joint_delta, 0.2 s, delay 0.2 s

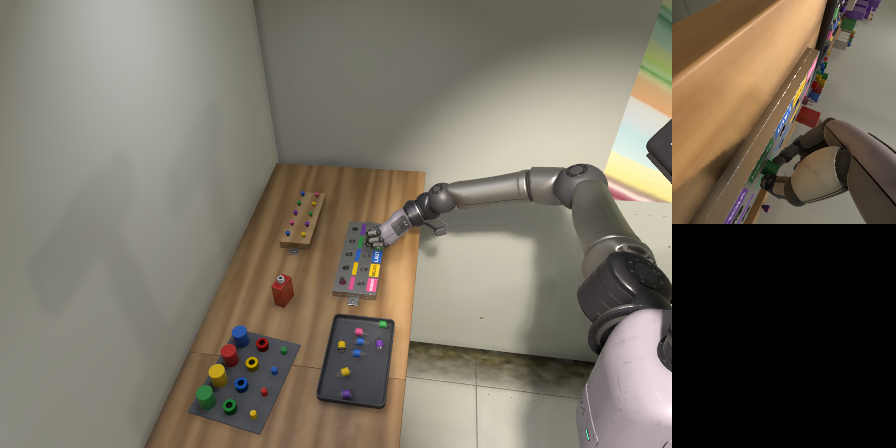R joints 108 93 47 80 -10 -30 -159, 499 -492 33, 76 -31 -58, 38 93 0, 4, tips 13 27 105, 13 51 106, 5 36 57, -8 35 50. Torso joints 757. Base. Camera 360 412 889, 18 -73 -66, -98 -18 -6

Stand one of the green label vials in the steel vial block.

R499502496503509502490501t500498500i500502500m500500500r500500500
